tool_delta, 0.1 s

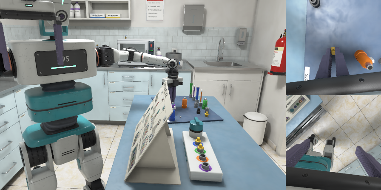R -310 90 593, 0 100 0, -78 0 -62, 128. L 191 447 1271, 0 100 0, 90 0 44, 11. Base. Camera 495, 0 30 95, 100 -1 0

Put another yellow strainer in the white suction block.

R500500500 L500500484500500500489 B500500500
